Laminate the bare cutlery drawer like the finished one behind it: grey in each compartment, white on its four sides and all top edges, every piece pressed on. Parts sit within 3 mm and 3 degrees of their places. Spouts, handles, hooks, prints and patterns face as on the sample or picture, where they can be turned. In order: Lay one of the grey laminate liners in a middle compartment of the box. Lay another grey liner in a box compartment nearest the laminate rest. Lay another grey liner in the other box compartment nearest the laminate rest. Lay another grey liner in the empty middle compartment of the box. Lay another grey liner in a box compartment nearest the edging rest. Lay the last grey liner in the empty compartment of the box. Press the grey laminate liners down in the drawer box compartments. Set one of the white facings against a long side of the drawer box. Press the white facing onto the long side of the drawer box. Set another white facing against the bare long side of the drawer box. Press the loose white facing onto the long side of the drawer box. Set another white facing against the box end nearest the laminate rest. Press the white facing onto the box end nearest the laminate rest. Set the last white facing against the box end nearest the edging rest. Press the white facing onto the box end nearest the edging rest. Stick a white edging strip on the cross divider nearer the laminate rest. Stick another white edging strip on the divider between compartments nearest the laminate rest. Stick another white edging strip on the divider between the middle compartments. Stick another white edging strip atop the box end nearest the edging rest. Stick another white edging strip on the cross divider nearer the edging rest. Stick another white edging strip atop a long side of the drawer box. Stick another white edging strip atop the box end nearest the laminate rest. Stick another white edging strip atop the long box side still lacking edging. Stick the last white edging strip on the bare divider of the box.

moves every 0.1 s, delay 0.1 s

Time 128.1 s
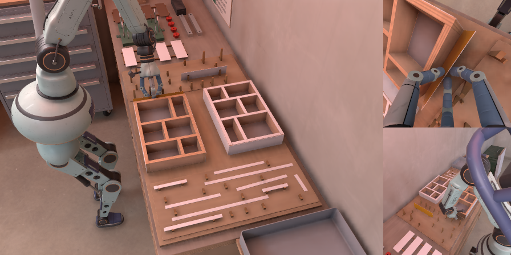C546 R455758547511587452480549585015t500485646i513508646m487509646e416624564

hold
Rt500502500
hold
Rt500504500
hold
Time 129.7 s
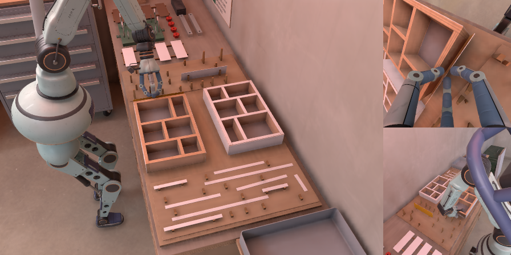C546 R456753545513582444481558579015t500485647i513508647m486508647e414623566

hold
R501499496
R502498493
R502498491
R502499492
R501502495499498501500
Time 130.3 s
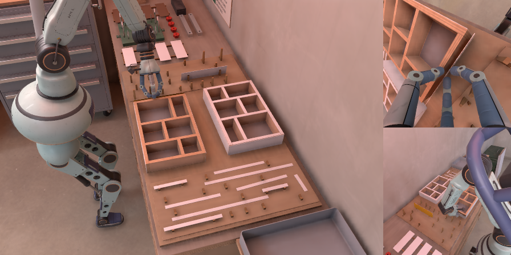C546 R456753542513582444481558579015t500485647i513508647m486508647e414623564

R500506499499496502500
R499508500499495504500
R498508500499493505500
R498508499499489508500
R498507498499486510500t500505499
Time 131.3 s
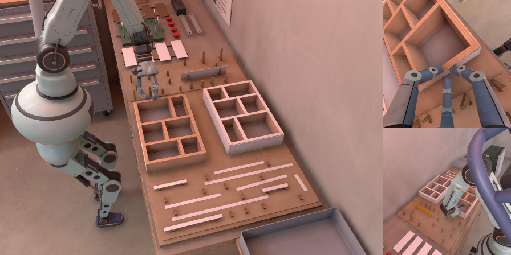C546 R455754541514581443443554562019t500480648i513508647m486508647e414623564

Rt500512496
Rt500513495i502498500
R501508499t500514495i503497500
R501508499502500502500i505498500m499501500
R502507500503506498500t500514495
R503506501504512494500t500515494i505497501
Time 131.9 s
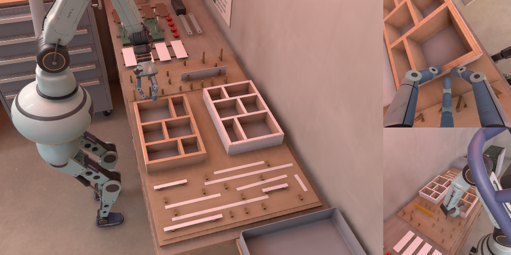C546 R454753541515580442436552557019t500480648i512510646m486508647e414623564

R503503502504513493500i505497501
R502499502504512493500t500515494
R501492502503508496500t500513494
R501486503502506498500t500508496i500499500
R507486506502513499500t500495502i498501500
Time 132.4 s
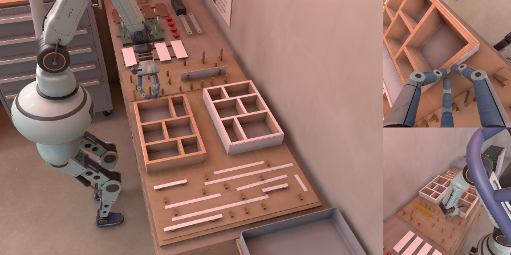C546 R455751542513581443455556570012t500494642i517507647m485509647e411621563

R514490510503523499500t500490505i497502500
R520494514504529499500t500489505
R522496515504532499500
R521497515504533499500
R521498514504534498500t500499500
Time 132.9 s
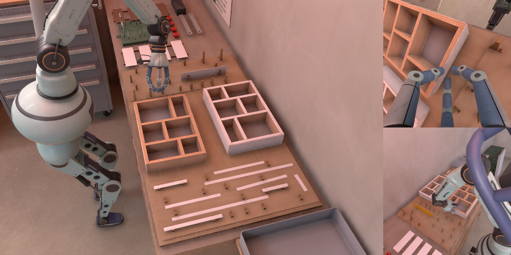C546 R464747548489584448494552585018t500484647i515509647m485509647e420627564

R521498514504534498500
R521499514503534498500
R521499514503534497500
R520499513503533496500
R520499513502533496500
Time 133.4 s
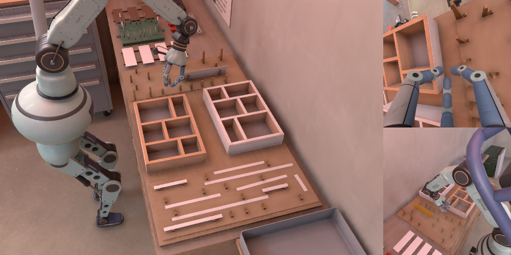C546 R473746556467588465545547576018t500483647i515509647m485509647e429635563

R520500513501533496500
R520500514501534496500
R519500513501534496500
R518500513500533496500
R518500513499533496500
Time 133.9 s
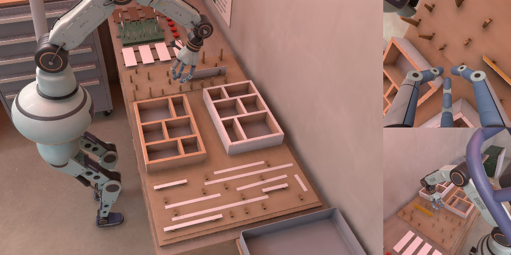C546 R485746565460591493587540529018t500483647i515509647m485509647e437643559

R518500513498534496500
R517501513498534496500
R517500513498534496500
R517500513498534496500
R517500514498534496500
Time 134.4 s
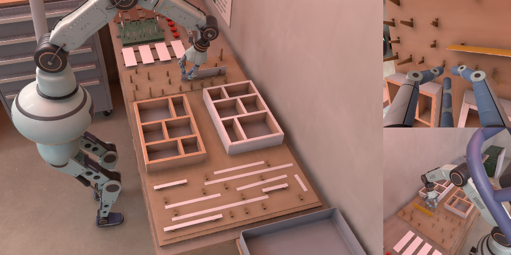C546 R494746571467594510591535476018t500483647i515509647m485509647e439645557

R518500514497533496500
R519499515497534497500
R519499515497533497500
R519500516497533497500
R519500516497532498500
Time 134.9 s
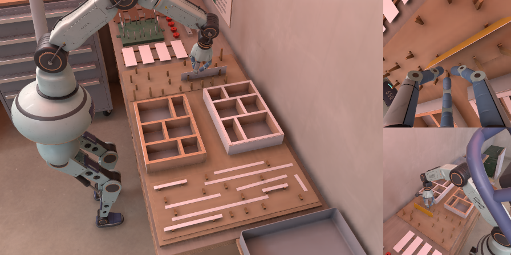C546 R505746580485597521556526421018t500483647i515509647m485509647e439645558

R516500514497526499500
R512500510498518499500
R506500505499510499500
hold
hold
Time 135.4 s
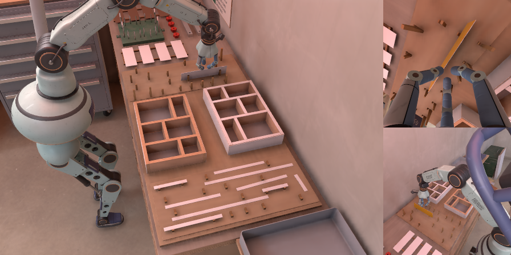C546 R512746585494598521525521405018t500483647i515509647m485509647e439646560

hold
hold
R500508502
R499515504500501500500
R499516505
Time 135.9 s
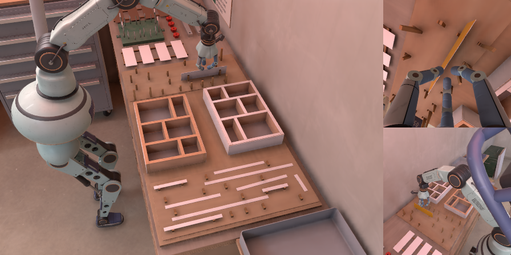C546 R512748586494598521525521406018t500483647i515509647m485509647e439646560

R499513505
R499511504
R499509504
R500505502
hold
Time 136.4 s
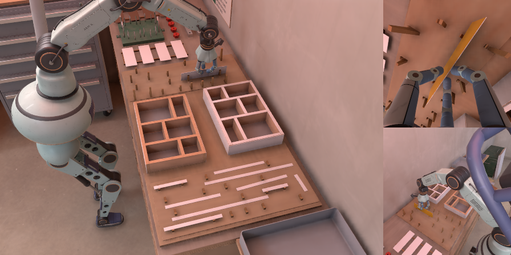C546 R511754588494598521524521405018t500483647i515509647m485509647e441649562

hold
R500500500
Rt500505500i495497500m505497500
hold
Rt500505500i495497500m505497500
Rt500506500i495497500m506497500
Rt500505500i495497500m505497500
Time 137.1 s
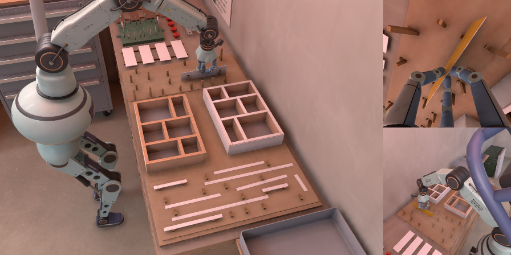C546 R511754588494598521524521405008t500488647i510506647m489506647e441649562

Rt500506499i495497499m506497499
Rt500503498i496497497m504497497
Rt500506496i493495495m507495495
Rt500509494i490493492m510492492
Ri490493493
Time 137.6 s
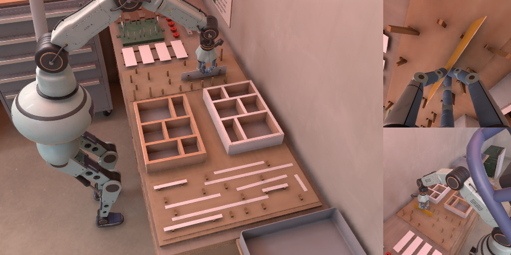C546 R511754588494598521524521405001t500491647i507505647m493505647e441649562

hold
hold
R501489498m509493494
R500478495
R496470494
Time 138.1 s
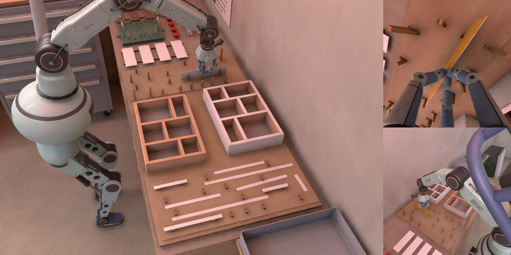C546 R512753588494598521524521405000t500491646i506504646m494504646e441649562

R488467495501500501500
R475467497504500501500
R462470499506500502500
R452477501506501502500
R448484502507501502500
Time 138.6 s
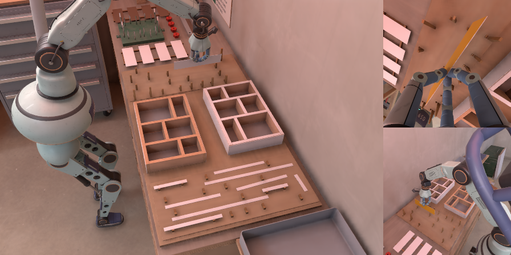C546 R499735586493596527523528407000t500491646i506504646m494504646e426631558

R446491502507500503500t500509495i492493494
R446496501508500503500
R445500501508501503500
R445501501508501503500
R447501502508500503500
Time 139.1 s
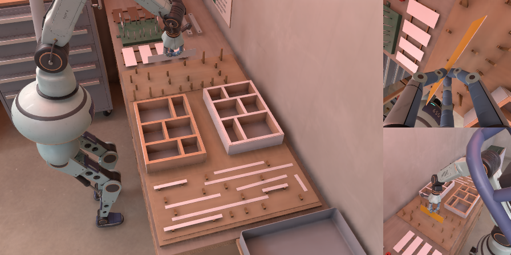C546 R472731588491592539521540411000t500491646i507504646m494504646e410620555

R450500502507500503500
R460500502505500502500i492493495m508492495
R473500501503500501500
R487500500
hold
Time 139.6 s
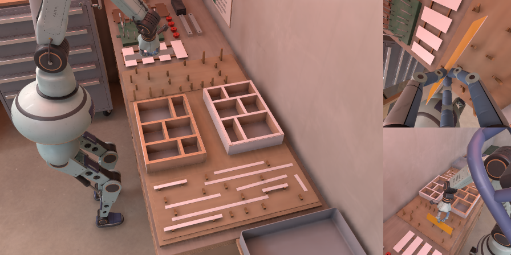C546 R449731590489587549519550415000t500491646i507504646m494504646e397613552

R500500500500500501500
hold
hold
B500499500
B500496500
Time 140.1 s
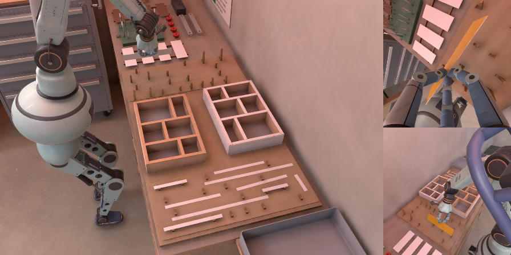C546 R448731590489587549519550416000t500491646i507504646m494504646e397613552

B500494500
B500492500
B500489500
B500487500
B500485500
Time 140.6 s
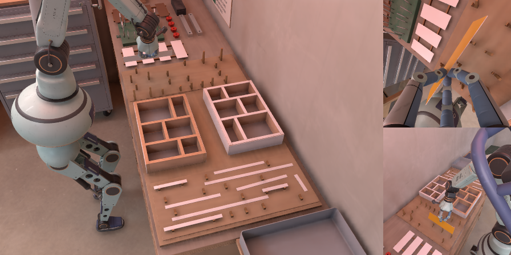C546 R449731586489587549519550415000t500491646i507504646m494504646e398613549

B500483500
B500480500
B500478500
Ri493492495 B500476501
B500475501
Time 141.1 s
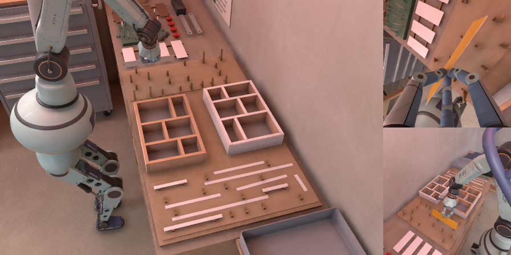C546 R452731575489587549519550416000t500491646i507504646m494504646e400613539

B500473500
B500471500
B500469500
B500467500
Rt500510495m507492494 B500466500
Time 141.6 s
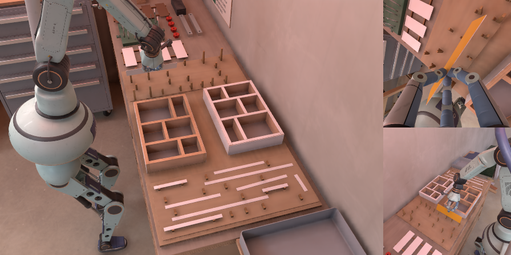C546 R455731561488587549519550416000t500491646i507503646m494504646e404613525

B500465500
B500464501
B500463501
B500462500
B500461500
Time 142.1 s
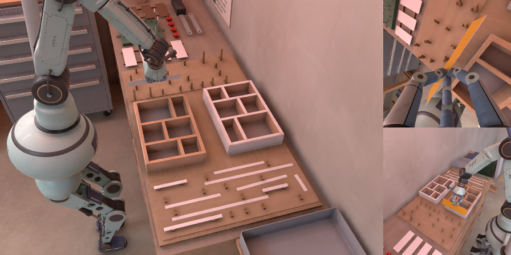C546 R460731542488587549519550416000t500491646i507503646m494503646e408613506

B501460500
B501460500
B500460500
B500460501
B500460501
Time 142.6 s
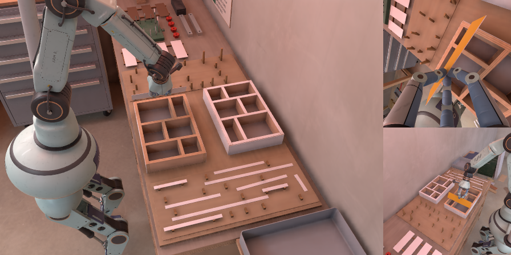C546 R466731521488587549519550416000t500491646i507503646m494503646e414613485

B500459500
Rm506492495 B500460500
B500460500
B500460501
B500461501
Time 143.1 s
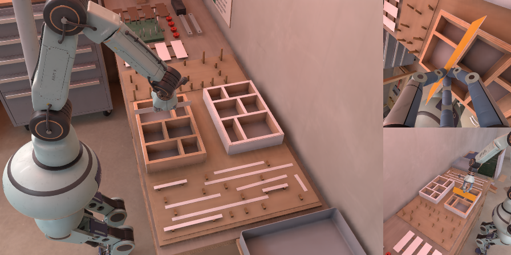C546 R471731500488587549519550416000t500491646i507503646m494503646e419613464

B500463500
B500464500
B500465500
B500465500
B500467500
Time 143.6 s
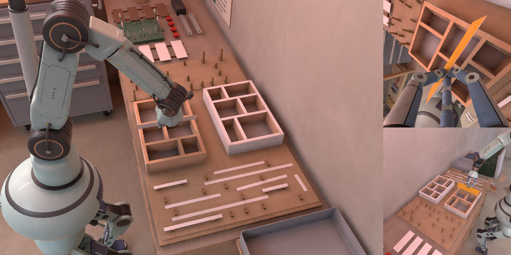C546 R476731481488587549519550416000t500491646i507503646m494503646e424613445

B500468501
B500469501
B500471500
B500473500
B500475500
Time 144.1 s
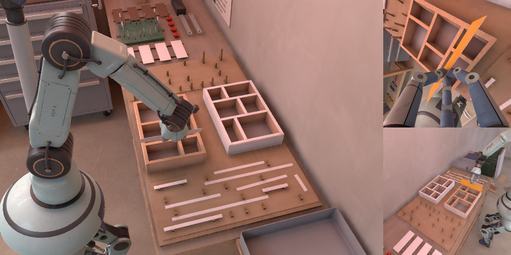C546 R481731463488586549519550416000t500491646i507503646m494503646e429613425

Rt500511495i494492496m505492496 B500477500
B500479500
B501481500
B501484500
B500486500
